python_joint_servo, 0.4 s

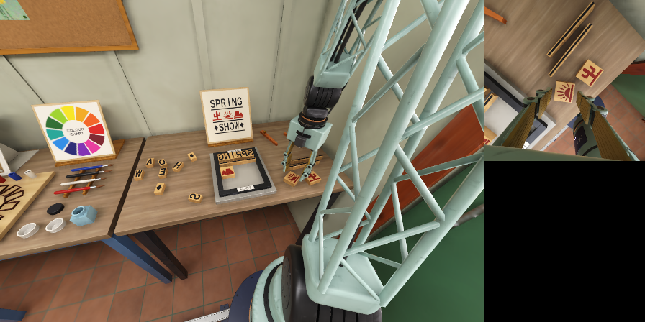R joints 40 12 141 2 27 -150, 368 -274 66, 1 1 -100, -95 -32 -1, 68. Torso joints 9. Base. Head -29 43. Camera 52 169 584, 64 -36 -68, -49 -87 0
arm.servo_j([0.694, 0.214, 2.456, 0.031, 0.474, -2.616])
arm.gripper.move(0.068)
torso.move(0.009)
base.move(0.000, 0.000, 0.000)
head.move(-0.514, 0.750)

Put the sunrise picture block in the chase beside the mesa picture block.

arm.servo_j([0.681, 0.224, 2.462, -0.002, 0.456, -2.577])
head.move(-0.512, 0.751)
